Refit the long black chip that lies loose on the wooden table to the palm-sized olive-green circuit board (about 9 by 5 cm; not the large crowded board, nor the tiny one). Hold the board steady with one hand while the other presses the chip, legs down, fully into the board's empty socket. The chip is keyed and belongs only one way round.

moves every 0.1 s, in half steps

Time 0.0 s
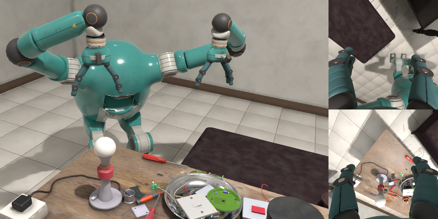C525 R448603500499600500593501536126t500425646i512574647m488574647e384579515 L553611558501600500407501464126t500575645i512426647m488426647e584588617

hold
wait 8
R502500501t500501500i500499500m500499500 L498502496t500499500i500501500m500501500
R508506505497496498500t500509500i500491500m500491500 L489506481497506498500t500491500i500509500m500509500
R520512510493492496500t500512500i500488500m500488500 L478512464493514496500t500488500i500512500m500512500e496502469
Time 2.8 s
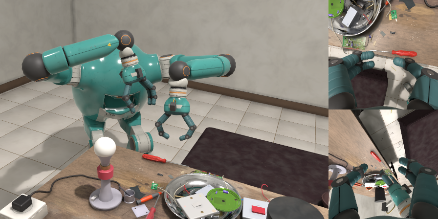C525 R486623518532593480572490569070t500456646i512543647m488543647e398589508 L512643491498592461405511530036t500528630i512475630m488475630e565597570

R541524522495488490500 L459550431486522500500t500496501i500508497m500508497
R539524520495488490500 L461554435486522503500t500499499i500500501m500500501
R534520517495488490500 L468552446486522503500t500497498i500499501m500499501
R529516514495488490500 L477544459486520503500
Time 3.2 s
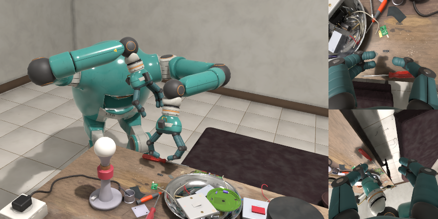C525 R494628522540589480564488576069t500456646i512543647m488543647e403592507 L504654478490588453411513544033t500527630i512476631m488476631e559605562

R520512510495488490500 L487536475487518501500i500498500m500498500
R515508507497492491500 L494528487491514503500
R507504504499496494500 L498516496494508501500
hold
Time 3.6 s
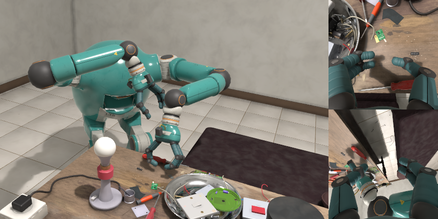C525 R497629524546586480560487579069t500456646i512543647m488543647e403595506 L502659475484585450415514550034t500526630i512475630m488475630e560610562

hold
hold
hold
R514498516 L483494504
R530496534 L463490509
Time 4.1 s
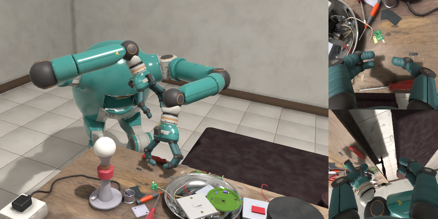C525 R499629526546586480560486579069t500456646i512543647m488543647e404594506 L500658476484585449415514550034t500526630i512475630m488475630e560610562

R549494553499500502500e567476515 L443490518e476484485
R557492563 L432492520501500503500
R554492561 L435496520
R544496550 L446504517
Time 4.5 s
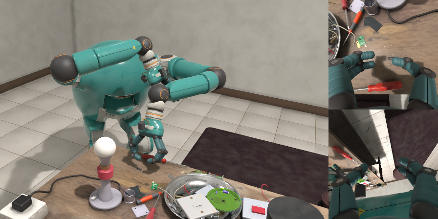C525 R510627538545587480560487579069t500456646i512543647m488543647e420590510 L487657480484585450415513550034t500526630i512475630m488475630e554608558

R532496535 L464508512
R521498526 L478510508
R510498514 L489508502
hold
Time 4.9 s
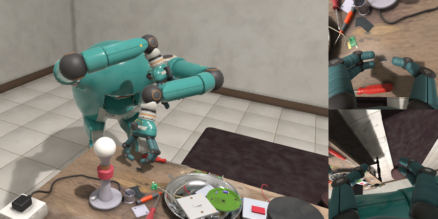C525 R514627543546587479560487579069t500456646i512543647m488543647e427588513 L482659481484585450415513550034t500526630i512475630m488475630e552608556

R500500500
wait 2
L500502500t500494500i500505500m500505500
L501506498
L501510498500502500500i500505500m500505500
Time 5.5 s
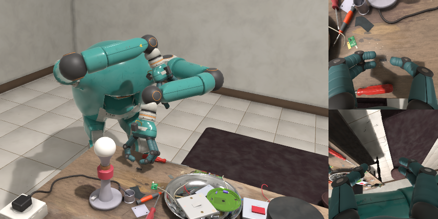C525 R514627543546587480560487579069t500456646i512543647m488543647e427588513 L482659481483585450415513551025t500522630i512479630m488479630e552608556

L501512498500504500500t500502500i500500501m500500501
L501510498t500497497i500504498m500504498
L501510498500502500500t500499500i500502500m500502500
L501510498501504498500t500495498i500506498m500506498
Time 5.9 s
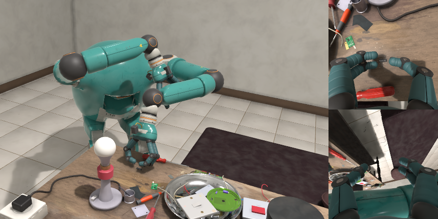C525 R514627543546587480560487579069t500456646i512543647m488543647e427588513 L483662481482585450416513553021t500520629i512482630m488482630e552610556

L501510498t500489495i500510496m500510496
L499510497498502499500t500498500i500502500m500502500
L499510497498502499500t500503502i500497502m500497502
L500510500500502500500i500494503m500494503
